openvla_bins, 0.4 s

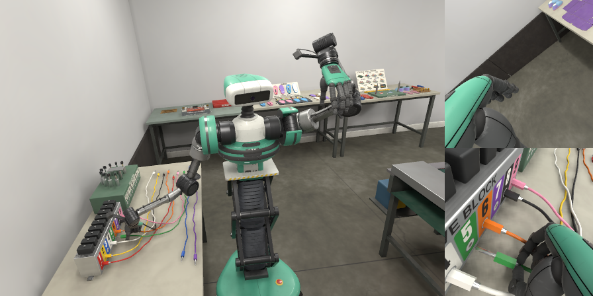R -481 461 1356, -23 94 26, -6 -29 96, 0, tips 18 37 106, 19 54 108, 7 45 62, -10 43 55, -22 42 50. L 365 -143 902, 9 91 41, -7 -40 91, 96, tips 15 12 123, 21 -106 124, 4 -106 125, -13 -107 122, -28 -104 102. Base. Camera 1766, -9 -91 -40

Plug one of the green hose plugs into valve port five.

117 129 127 128 128 128 1 128 128 128 128 128 128 128 128 128 128 128 128 128 128 128 128 128 128 128 128 128 255 128 128 128 128 128 128 128 128 128 128 128 128 128 128 128 128 128 128
